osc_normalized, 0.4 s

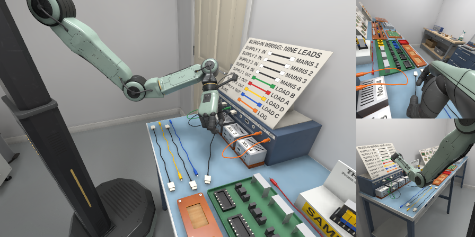R 342 -575 122, 8 -34 -94, -99 -15 -3, 17, tips 22 31 129, 23 82 131, 8 52 89, -13 48 80. Base. Camera -209 -826 547, 64 55 -53, 63 -77 -4

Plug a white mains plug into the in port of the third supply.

[-0.411, -0.044, -0.163, -0.008, 0.022, -0.469, 0.70, 0.000, 0.000, 0.000, 0.000, 0.000, 0.000, 0.000, 0.000, 0.000, 0.000, 0.000, 0.000, 0.000, 0.000, 0.000]
